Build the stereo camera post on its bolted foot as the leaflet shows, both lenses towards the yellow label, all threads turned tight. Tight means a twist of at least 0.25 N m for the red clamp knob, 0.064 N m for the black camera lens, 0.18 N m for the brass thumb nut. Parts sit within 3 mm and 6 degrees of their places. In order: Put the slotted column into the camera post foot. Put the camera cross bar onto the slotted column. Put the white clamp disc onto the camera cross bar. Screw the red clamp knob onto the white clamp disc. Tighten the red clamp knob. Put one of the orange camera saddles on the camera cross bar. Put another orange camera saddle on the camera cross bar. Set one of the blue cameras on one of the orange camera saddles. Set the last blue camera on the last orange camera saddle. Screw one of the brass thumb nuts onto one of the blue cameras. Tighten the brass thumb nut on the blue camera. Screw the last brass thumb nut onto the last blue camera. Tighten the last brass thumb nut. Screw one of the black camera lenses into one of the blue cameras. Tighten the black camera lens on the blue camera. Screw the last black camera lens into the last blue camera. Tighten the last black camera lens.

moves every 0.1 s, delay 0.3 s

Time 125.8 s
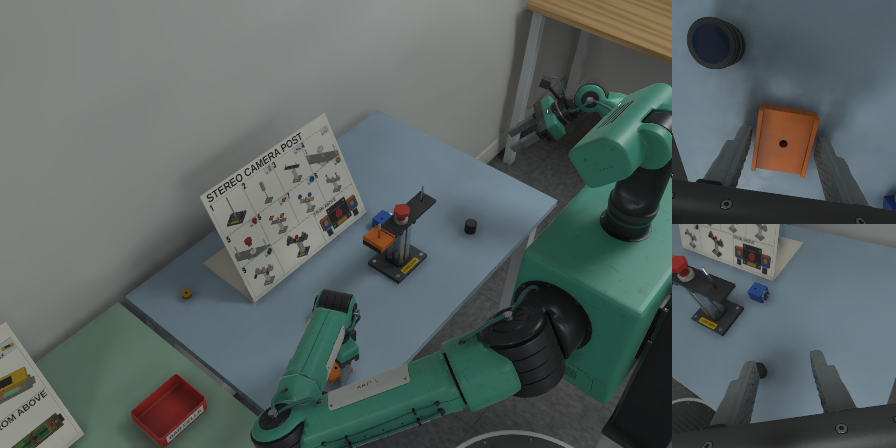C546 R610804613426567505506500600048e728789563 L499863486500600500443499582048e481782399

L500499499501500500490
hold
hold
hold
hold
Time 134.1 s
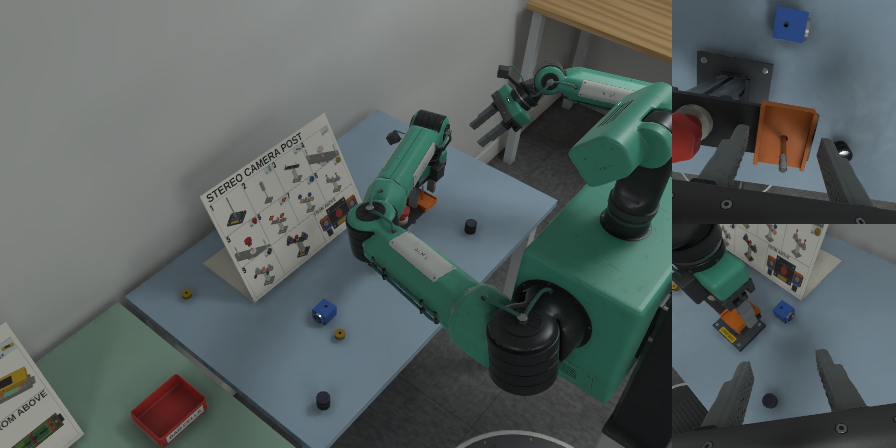C546 R584797610431572488482500598058e710773589 L553823585500600500565499576063e519764498

R455520492501487497500 L490476482503502501500
R458525493501487498500 L484483472505504501500
R462529494502488498500 L480489466506506501500
R465532494502488497500 L477493462507506502500
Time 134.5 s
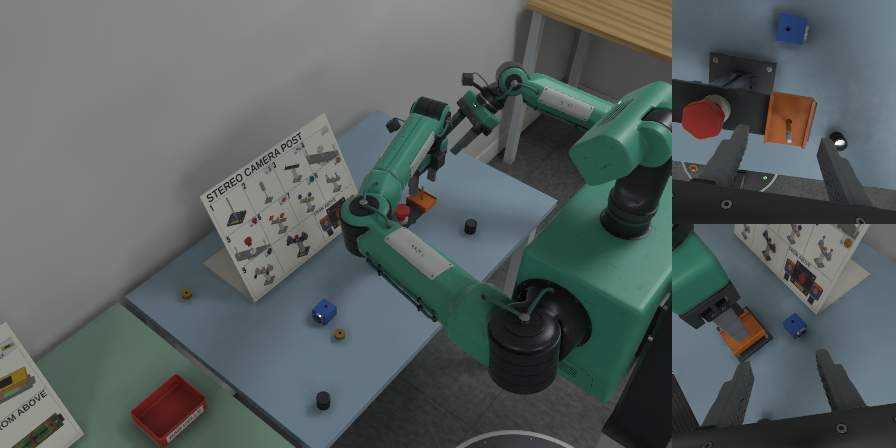C546 R564805608438575475463500593058e683790595 L551812582499600503566498575063e513759495

R469535494502488498500 L476495459508506502500
R474536495502489498500 L475496458507506502500
R478537496502489498500 L475496458507506502500
R480538497502489498500 L475496457507507503500
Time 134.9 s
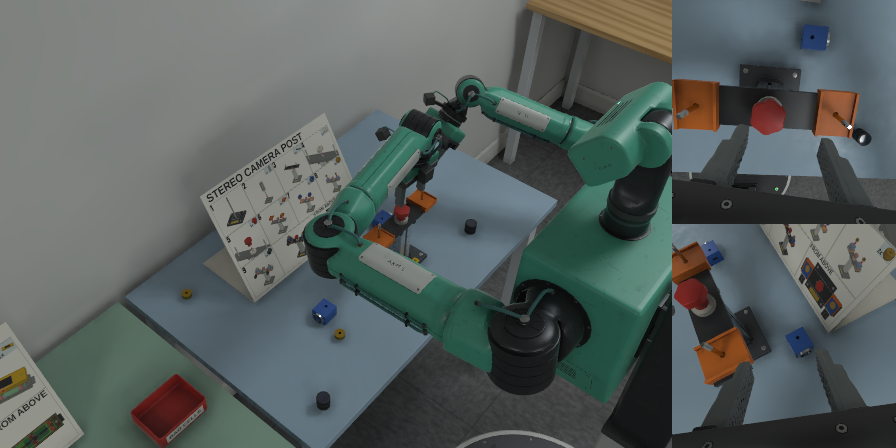C546 R548820606447577466446500584058e663798595 L541808566497599515573492568063e495758478

R482540496502489498500 L474496457507507503500
R485541497503489498500 L474496457507506503500
R489537497503491499500 L474497457508506503500
R493526498502494499500 L475497458508506503500
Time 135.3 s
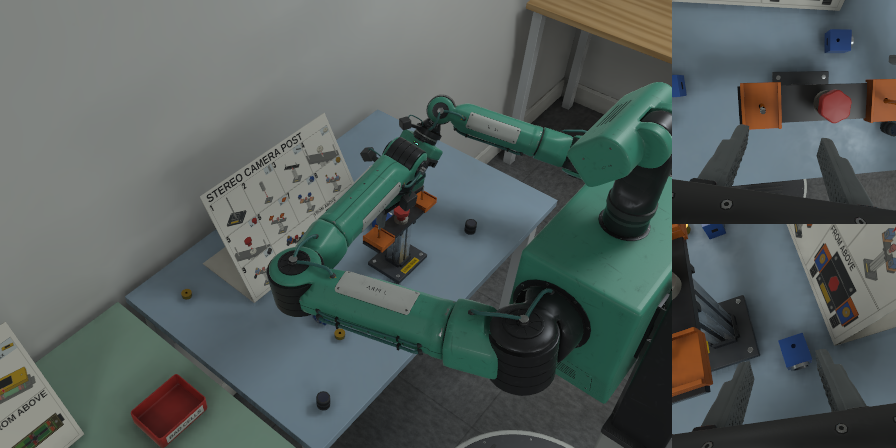C546 R539837605456580459432501573058e649802592 L529807548495596526580488559063e482759455

R496516498501496499500 L475497457507506504500
L475496457507506504500
L475497458507506504500
L475497459507506504500
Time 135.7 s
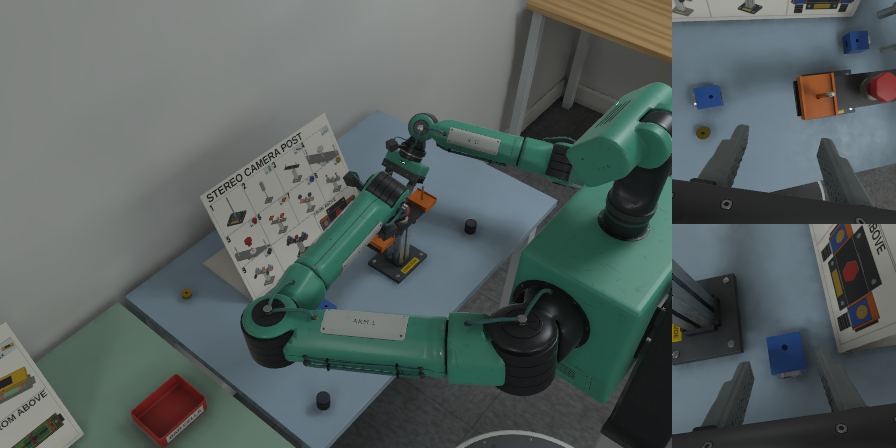C546 R535850604462581456424500565058e641803590 L517805529492592538586486550063e475760429

L475497459507506504500e506493432
L475497457507505505500
L475497458507505505500
R501499500 L475497458507506505500
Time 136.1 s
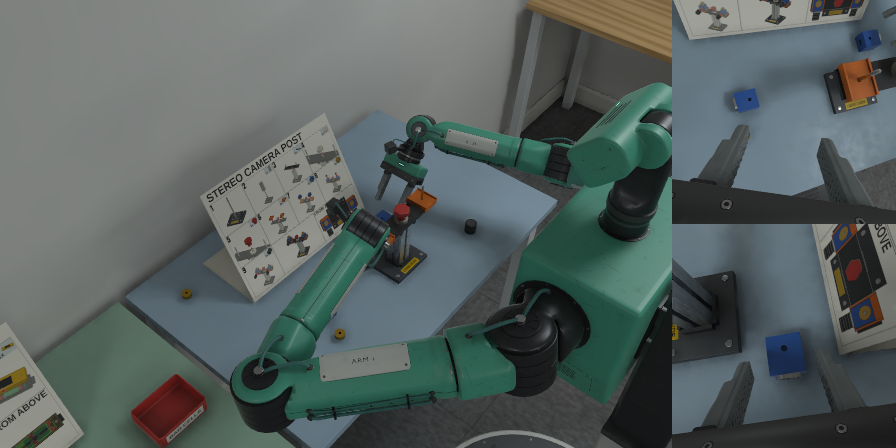C546 R535850604463582456424500565058e641804590 L506804511491587549591487540063e475758398

L475497458507505505500
L475498458507505505500
L475497458507505506500
L475497459507505506500
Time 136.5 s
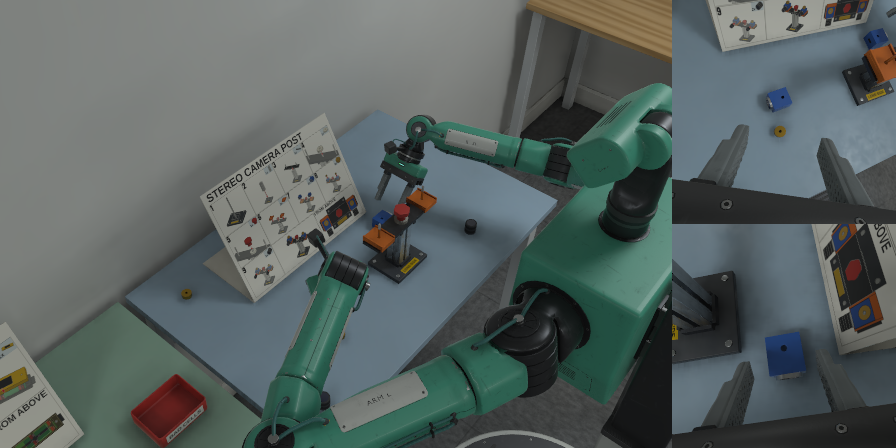C546 R535850604463582456424500565058e641804590 L494803492488580559595491531063e485755369

L476498459507505506500
L477498461507504505500
L480498466506503505500
L486498476504503504500
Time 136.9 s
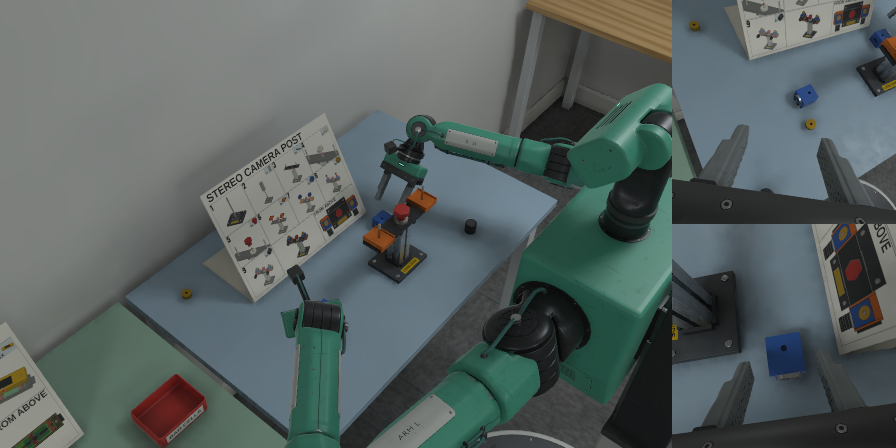C546 R535850604463582456424500565058e641804590 L483802474486572568597497523063e502748345

L493498487502502502500
L497499495
hold
hold
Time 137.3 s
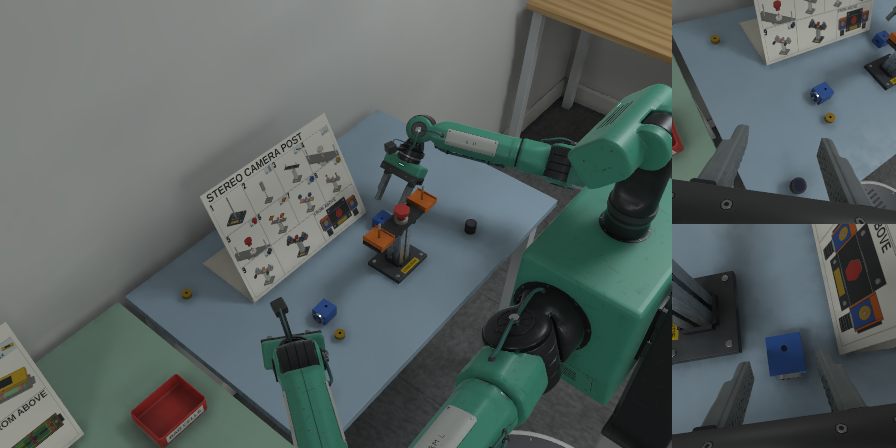C546 R535850604463582456424500565058e641804590 L476802463485566573598501519063e512743337

hold
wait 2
R502500500 L503498501
hold
R502499501
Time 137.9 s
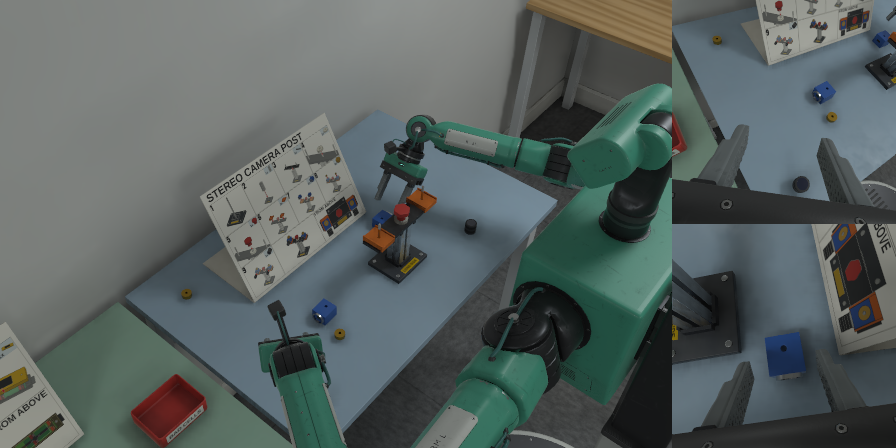C546 R535850604463582456424500565058e641804590 L475802462485566573598501519063e512743336

hold
hold
R499503497
R497508494
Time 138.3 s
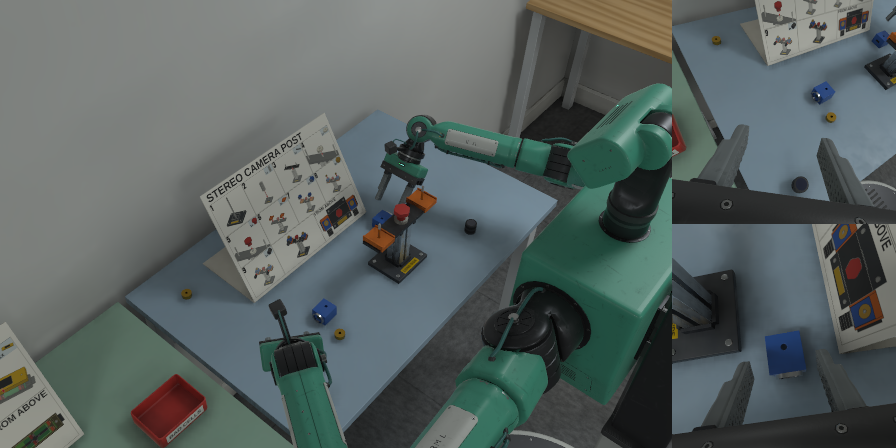C546 R535850604463582456424500565058e641804590 L476802463485566573598501519063e512743336

R494515491e491509491
R493520490
R494520491
R496516494
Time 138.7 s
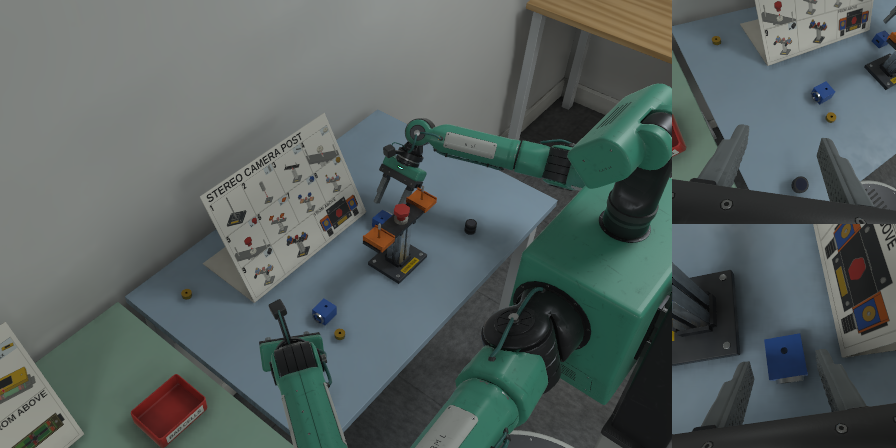C546 R534854602463582456424500565058e639806588 L476802463485566573598501519063e512743336

R498511497
R500506498
hold
hold
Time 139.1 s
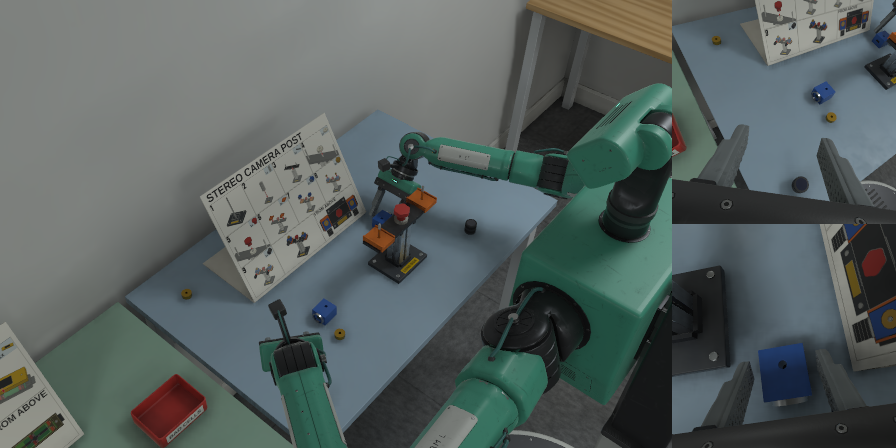C546 R531862599463582456424500565058e637808585 L476802463485566573598501519063e512742336

R501499500500500500460
R501499500500500500460
R501499500500500501460
R501499500500500501490
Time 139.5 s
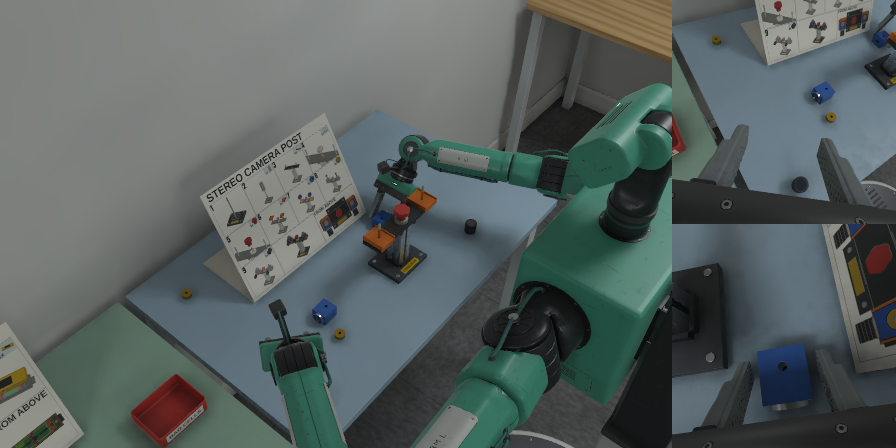C546 R531862599463582456424500565048e637808585 L476802462485566573598501519063e512742336

R501499500500500500490
R501499500500500500490
hold
hold
hold
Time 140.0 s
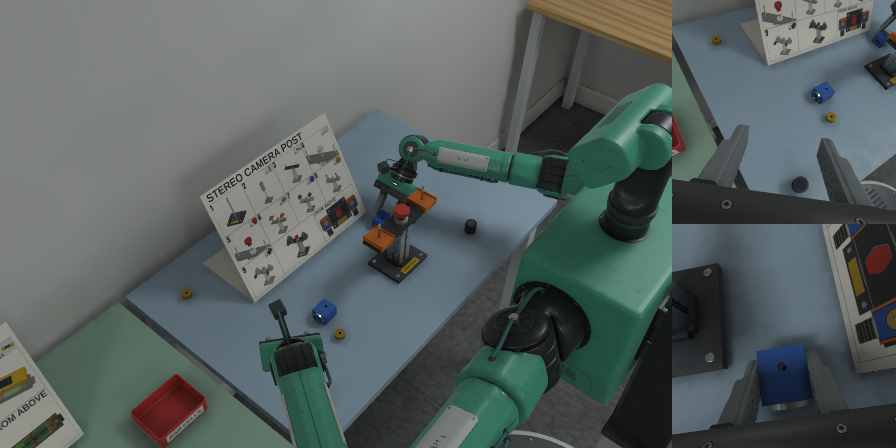C546 R531862599462582456424500565040e637808585 L476802463485566573598501519063e512742336

hold
R501495500
R501489500
R502479499
R503469498
R505460498
R506454497500501500500
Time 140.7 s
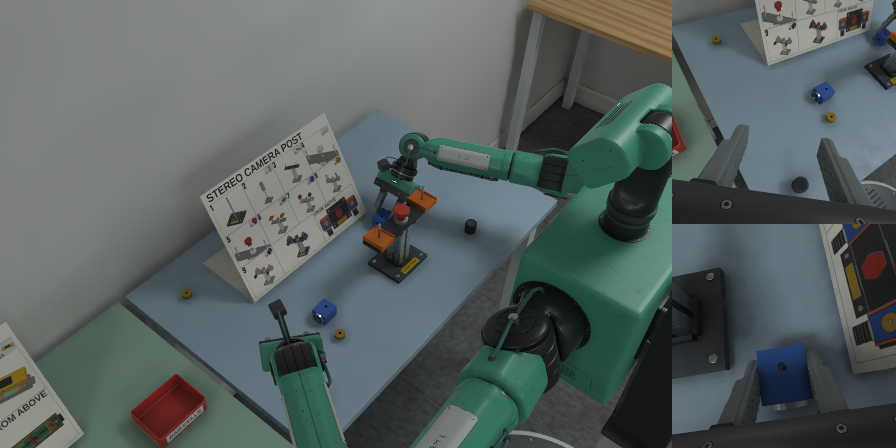C546 R531858599462582456424500565040e638807586 L476802463485566573598501519063e512742336

R507452495500504500500
R507453494499509500500e513493507
R508454495499517500500e519496505
R509458494500524500500
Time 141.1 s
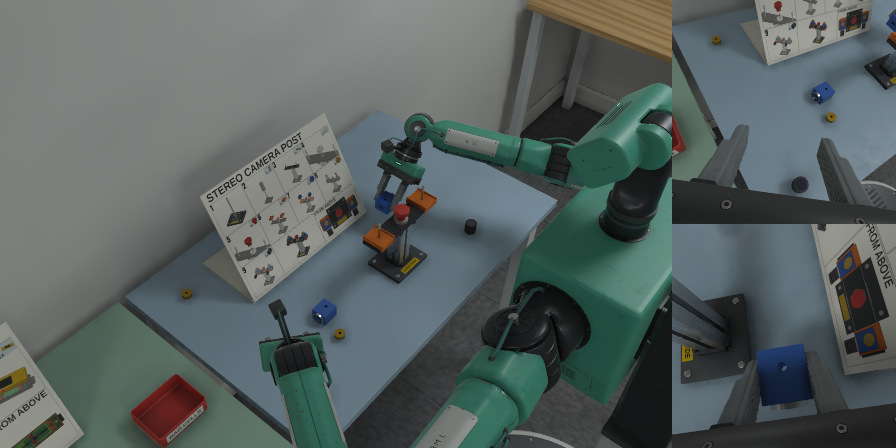C546 R533839597461582458426500567040e643802591 L476802463485566573598501519063e512742336

R511461493500528500500
R512463493499530501500
R514465492499531501500
R516468491500531500500e513499501
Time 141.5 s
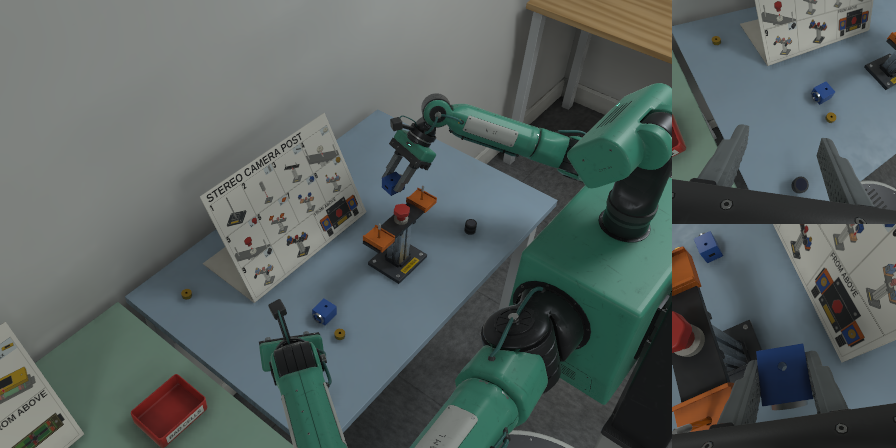C546 R536820595449582473453499588040e653800593 L476802463485566573598501519063e512742336

R520472488500532500500e509501499
R523477485499532500500e507502498 L501499500
R526486484499531500500e503505496
R528495483500531500500
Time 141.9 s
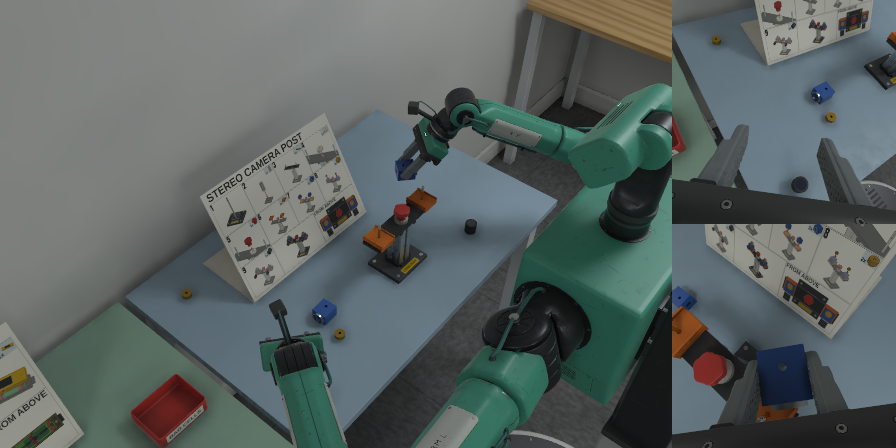C546 R543806590442581501500499600040e660799594 L476802463485566573598501519063e512743336

R527506483500531500500
R525514485499529499500
R518515489499522499500e496508494
R512512493500515499500e498498501
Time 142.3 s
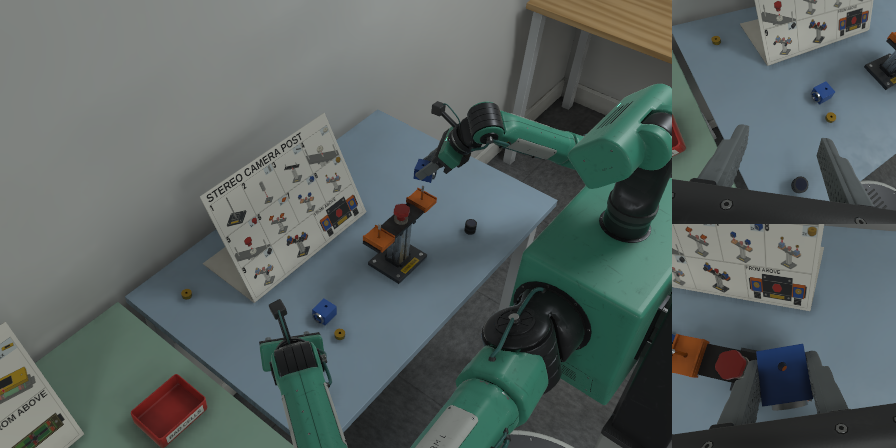C546 R555804583447581528545499589040e662803591 L476802463485566573598501519063e512743337

R506506497500507499500e499496503
R503502499
hold
hold
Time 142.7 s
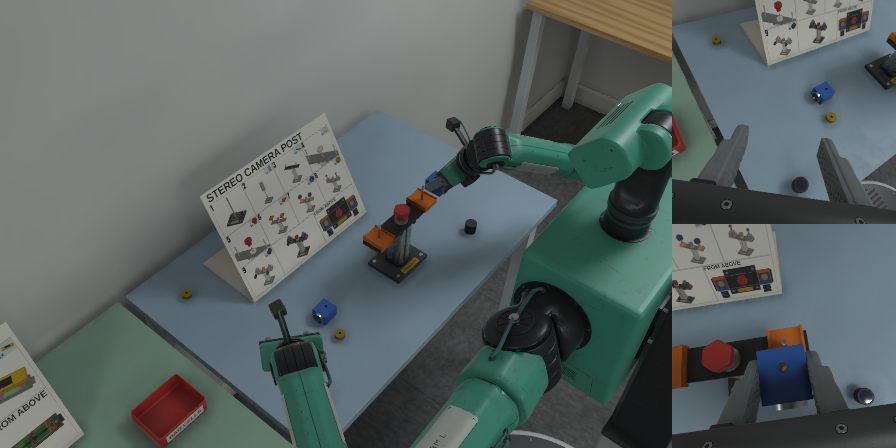C546 R560808580456581539565499576040e661804590 L476802463485566573598501519063e512742337

R498500502
R495501505
R491501509
R489502511
R490502509
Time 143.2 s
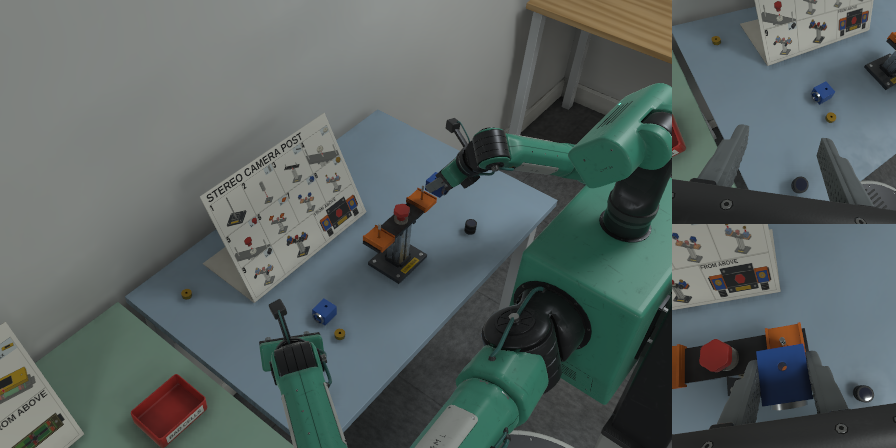C546 R559809580456581539565499576040e660804590 L476802463485566573598501519063e512742337

R493503506
R497503503
R499504502500500501500
R501504501
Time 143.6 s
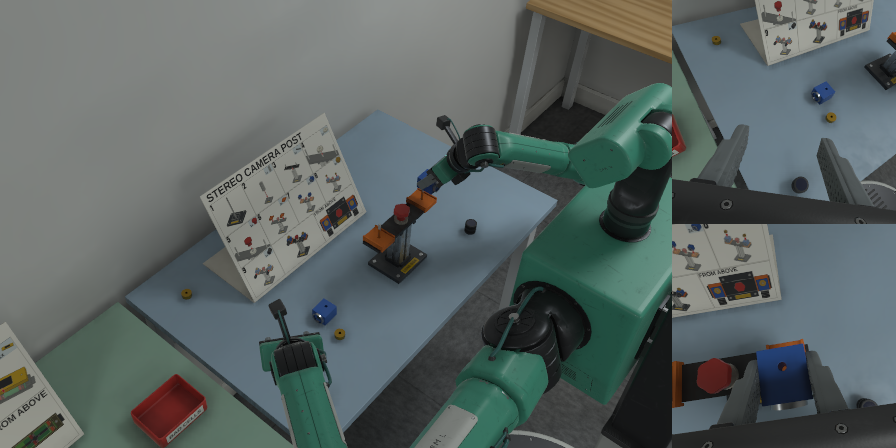C546 R554810585456581539565499576040e658804590 L476802463485566573598501519063e512742337

R502504500
R502503500
R501501500
hold
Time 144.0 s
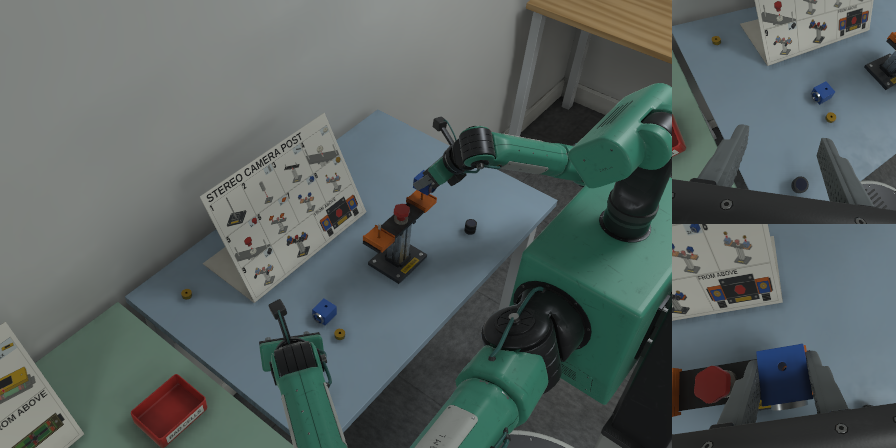C546 R553812585456581539565499576040e659805590 L476802463485566573598501519063e512742337

R501499500
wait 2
R502502500
R502505500
R502509500
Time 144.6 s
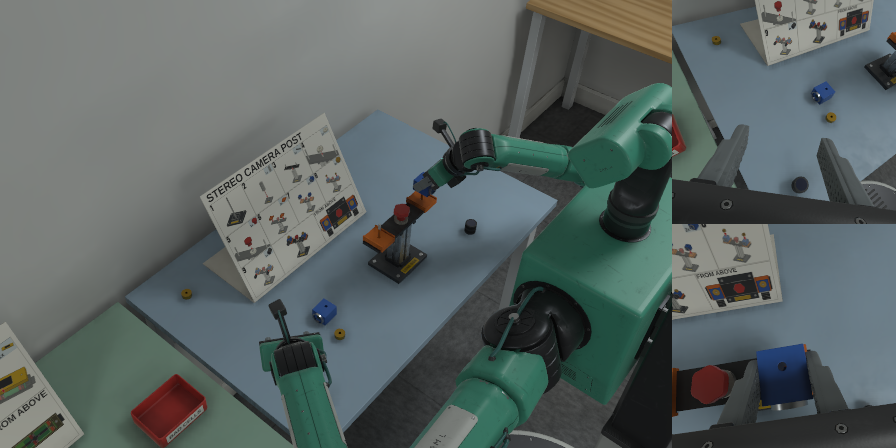C546 R553813585456581539565499576040e659805590 L476802463485566573598501519063e512742337

R501512500
R502514500
R502513500
R502510500
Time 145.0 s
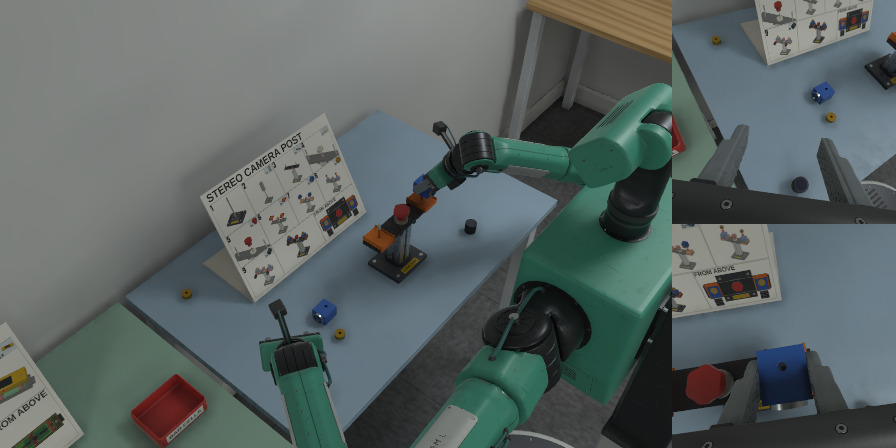C546 R553817586456581539565499576040e661807589 L476802463485566573598501519063e512742337

R502507500
R501504500
R501502500
hold
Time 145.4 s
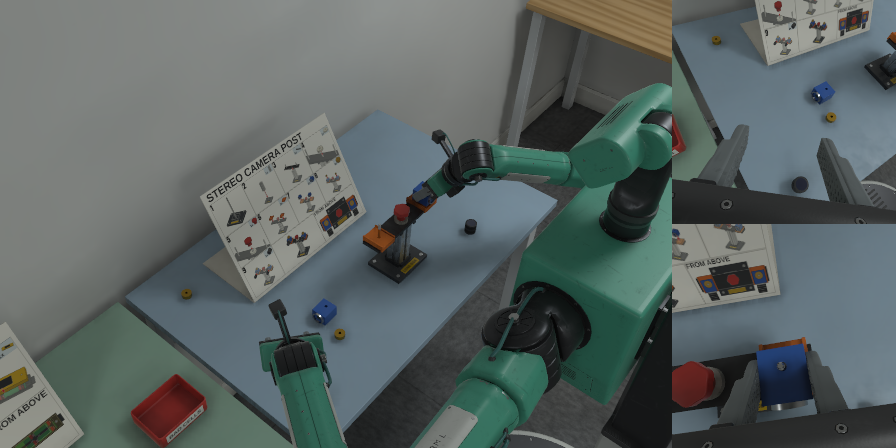C546 R554822585456581539565499576040e663808587 L476802463485566573598501519063e512742337

hold
R501501500500500500514 L503500507500502500495
R501500500 L504501516500505501500
L506504528500509501500
R502497500 L509508537500512500500
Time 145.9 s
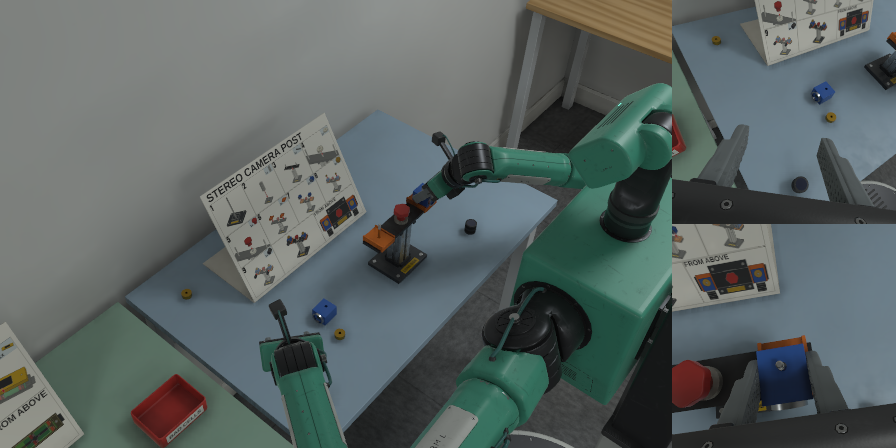C546 R554823585456581539565499576041e663808587 L476802463486566573598501519063e511743337

R504494498 L510513542501514500500
R506490495 L510517542501515500500e466518540
R511482492 L511520541501515500500
R515475491500499500500 L510522541501515500500
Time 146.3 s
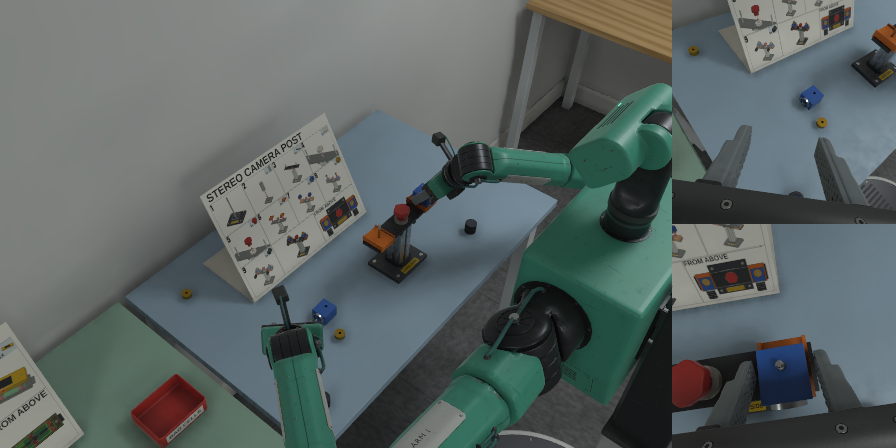C546 R554822585456581539565499576054e663808588 L479805476497566575600501504058e499750349

R520470496501496501500 L510526538500515500500
R524469504502492502500 L510528536500515500500
R530472513502489503500 L510529534501514500500
R535476520502487503500 L509532532501514501500
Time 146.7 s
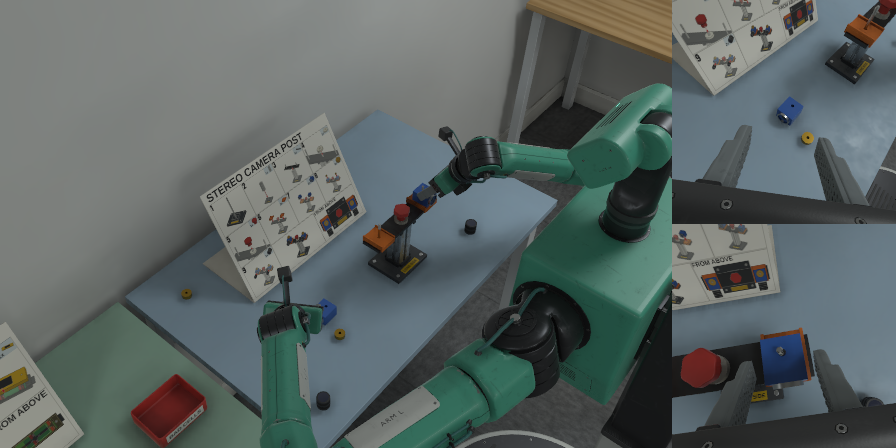C546 R558814582455581538564499577054e666804590 L482815495515565574598501480058e486758367

R539482525502486504500 L508534530501515501500
R540487525502485504500 L508536527501514500500
R536492522502487504500 L506531520500512500500
R530496519501490503500e553421491 L504526513500510500500
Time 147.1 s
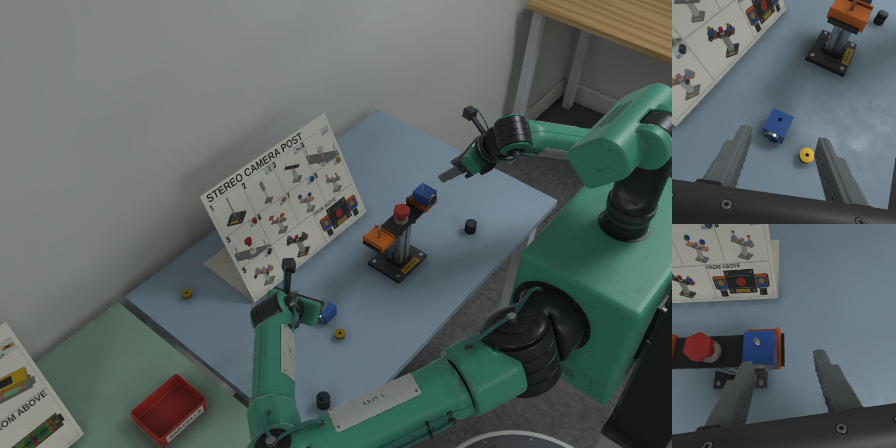C546 R572802589445577532550499587054e691788593 L486829510531565569591501459058e481770385

R527498517501490503500 L503523510501508500500
R527499516501490503500e526402487 L502519507500506500500
R529501516500490503500e513412484 L501513504500504500500
R529501516500490503500e505430483 L501509503500503500500
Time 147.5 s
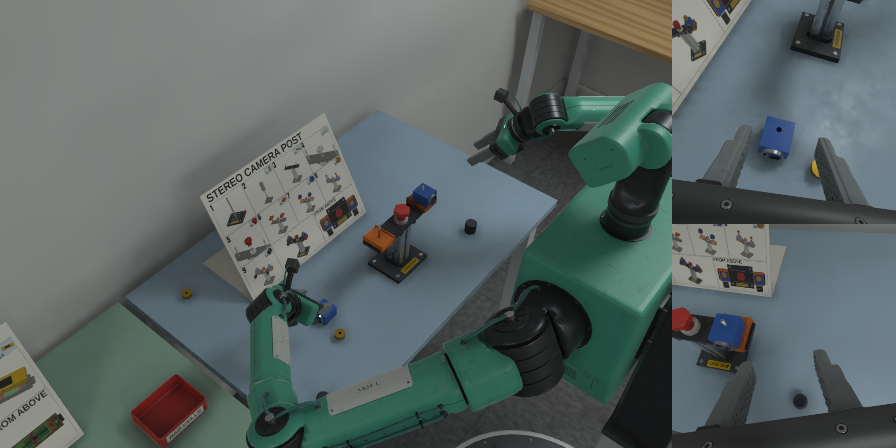C546 R587800599437574523533499594054e716752589 L488843519543565563582501443058e481780398

R526501515501491503500e501454486
R523503515501493503500e506484489
R523504514501493503500e515506489 L500499499
R521504511501493503500e517516490
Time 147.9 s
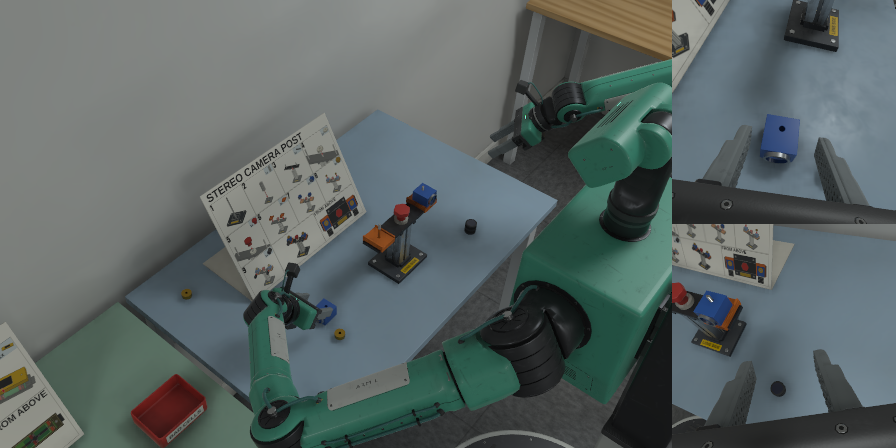C546 R599801606431571513519500598054e720719581 L489849521547564560578500438058e481783402

R517503509500493502500e513517493 L501499499
R510502505500495501500
R504501501
hold
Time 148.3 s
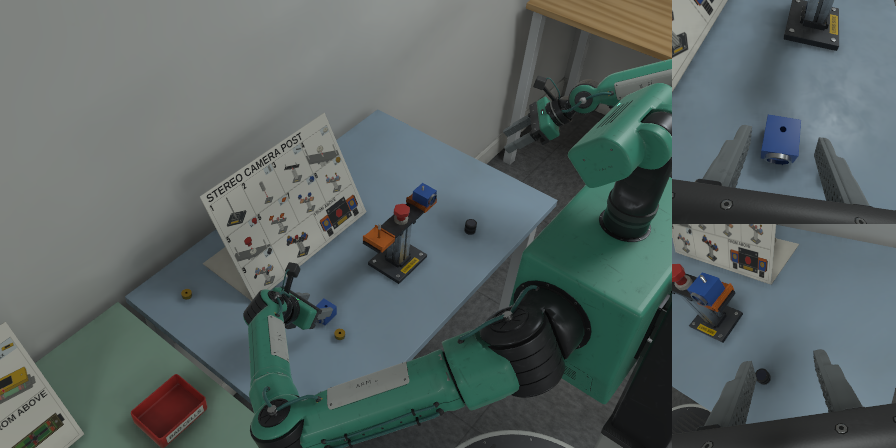C546 R609803612427568507509499600054e726723577 L489849521547565560578501438058e481783402

hold
hold
hold
hold
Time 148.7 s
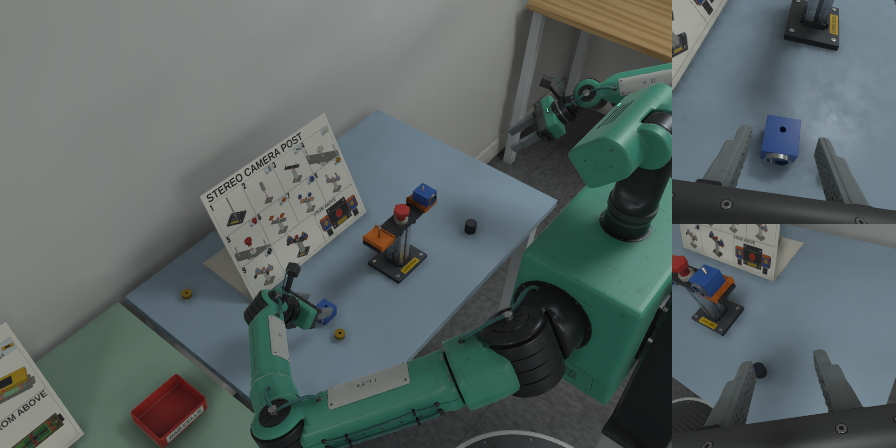C546 R611803613426567505506499600054e727724576 L489849521547565560578501438058e481783402

R500498498 L499499498
hold
R500499498
hold
hold
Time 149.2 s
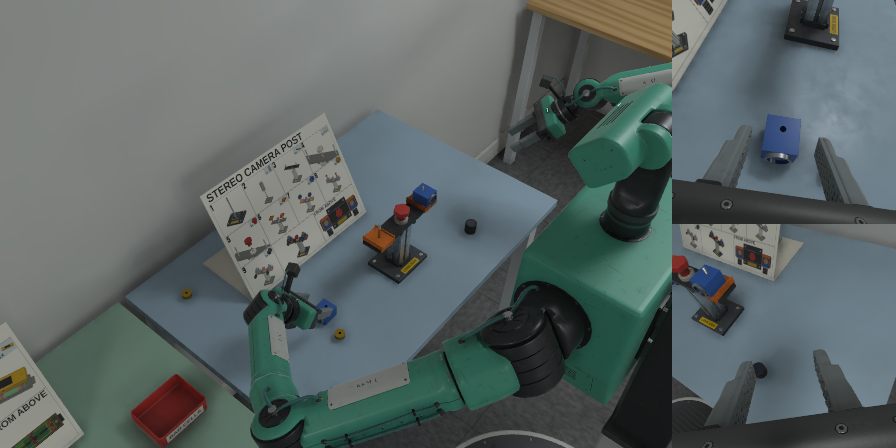C546 R611803613426567505506499600054e727724576 L488849521547565560578501438058e481783401

L503504502
L506509505
L509514509
L510518512
L510519511
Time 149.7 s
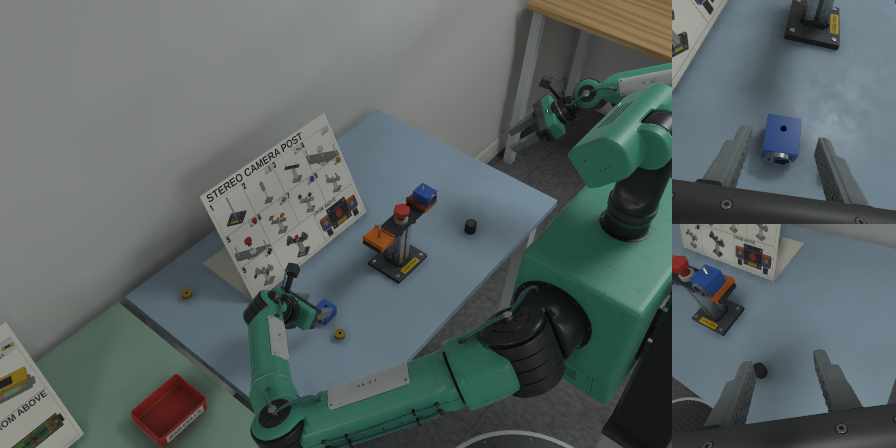C546 R610803613426567505506499600054e727724576 L489850522547565560578501438058e481784403

L507517507e503508512
L504511503
L502505501
L500502499
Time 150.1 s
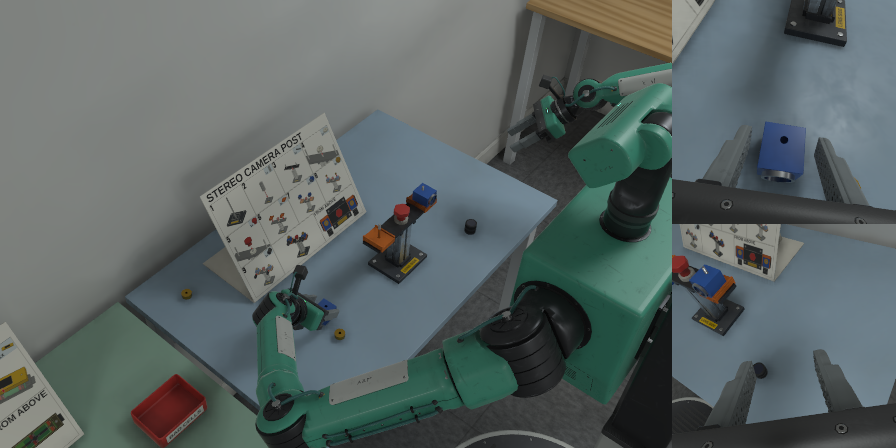C546 R610803613426567505506499600054e727724576 L493858527547565560578500438058e483789409

hold
hold
L500499499501500500460
L500499499501500500460
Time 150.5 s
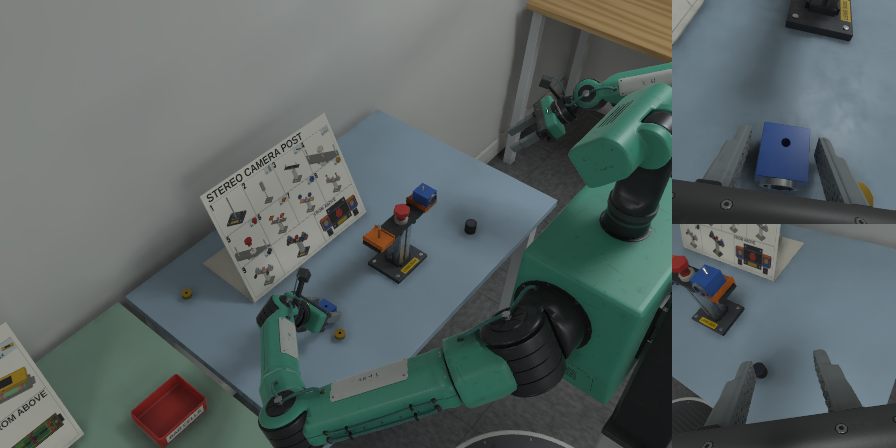C546 R610803613426567505506499600054e727724576 L494861527547565560578501438058e483790409

L501499499500500500460
L501499499500500500490
L500499499500500500490
L500499499500500500490
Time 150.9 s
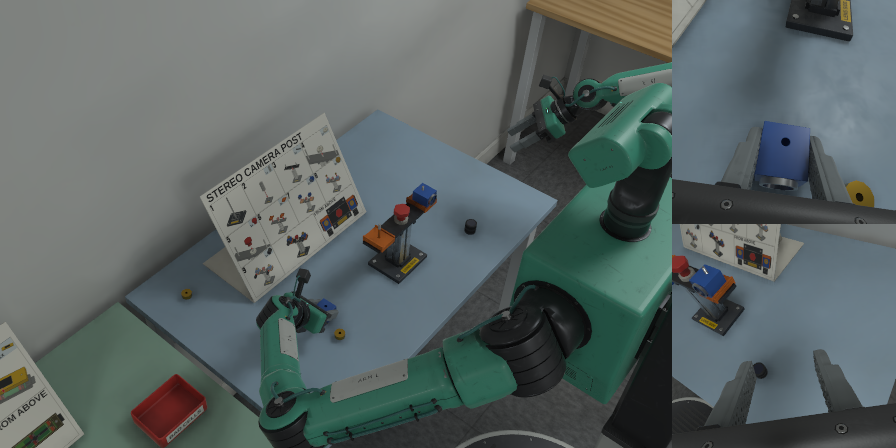C546 R610803613426567505506499600054e727724576 L494861527547564561578501438040e483790409

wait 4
L500495499
L500490499500499500500
L501482500500496500500
L502474501500492500500
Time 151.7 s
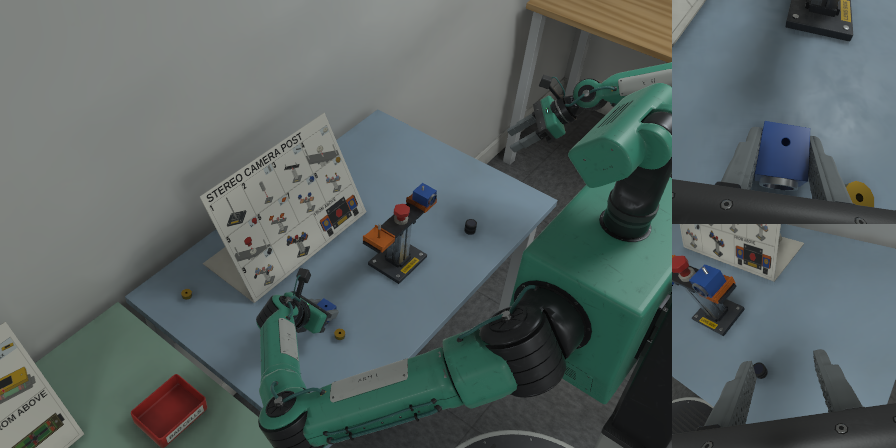C546 R610803613426567505506499600054e727724576 L494861527547564560578501438040e483790409

L504468503500486500500
L506466504500481500500
L508470504500482500500e487462498
L508475504500485500500e488462505
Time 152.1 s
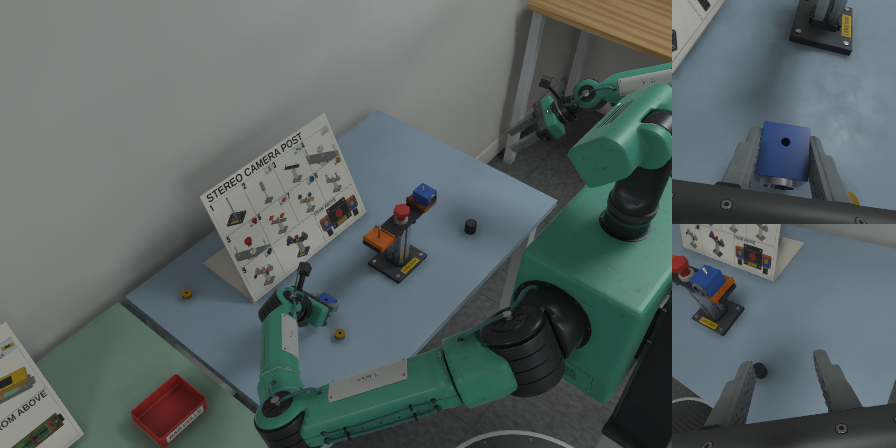C546 R610803613426567505506499600054e727724576 L494852528541565564584501446040e481783405

L507478504500487500500e493475505
L510479504500487499500e498492500
L512479505500486499500e504514494
L511478505501484500500
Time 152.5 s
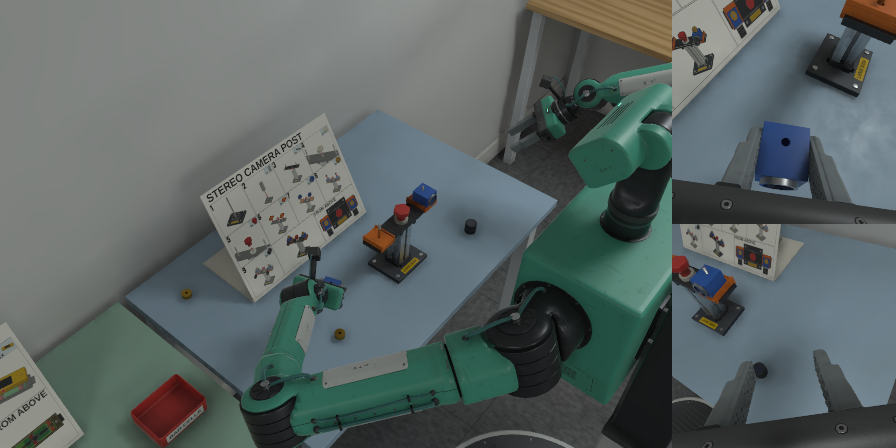C546 R610803613426567505506499600054e727724576 L498839531523564573595501469040e476768405

L512476506501481500500
L516472509500478500500
L519472510500477500500
L521473510501477500500
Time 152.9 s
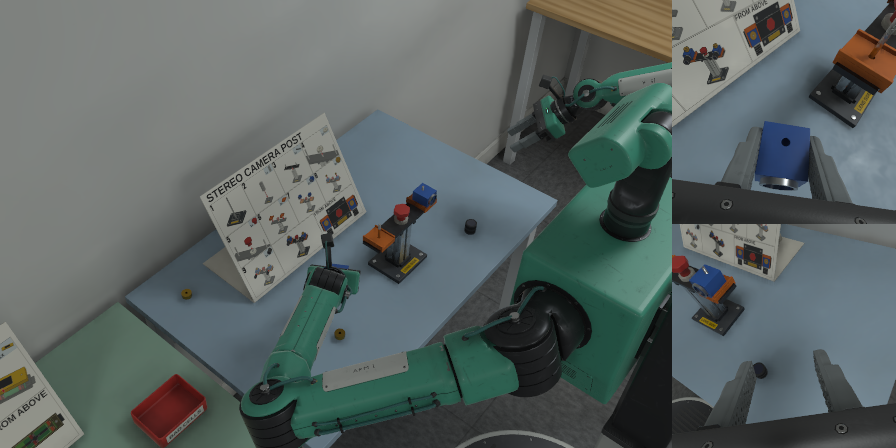C546 R610803613426567505506499600054e727724576 L502830533507564576600501490040e479777403

L523475511501477501500e509523543
L525477511500476501500e510520553
L527479511500476500500e513516560
L529482510500476500500e509497568
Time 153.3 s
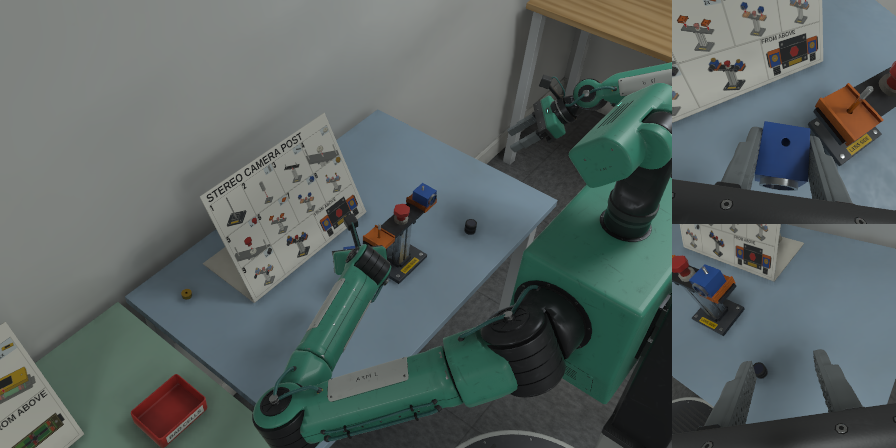C546 R610803613426567505506499600054e727724576 L511819538481564575597500525040e483789415

L529485510499477500500e508482572
L528489510499479500500e513481569
L524493507499482500500e516486557
L517496504499487500500e514491539
